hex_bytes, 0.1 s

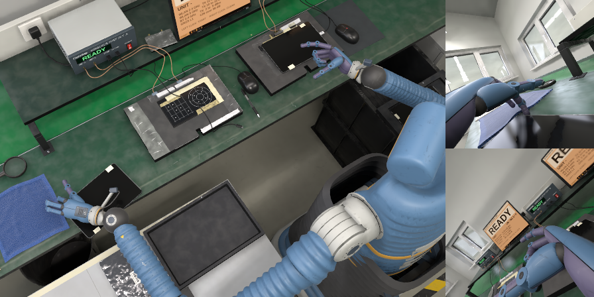R 366 1433 998, -97 -4 -23, -23 3 97, 85, tips 15 -27 139, 15 111 142, 6 34 81, -9 31 71. L -500 1669 541, -64 68 37, 74 67 6, 0, tips 85 -62 121, 20 -36 133, 6 -80 142, -10 -81 138. Camera 1678, 4 91 41, 100 -4 0

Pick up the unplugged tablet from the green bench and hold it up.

800800800800800800457800800800800800800800800800800800800800800800800800800FFF8008008008047DD809800800800800800800
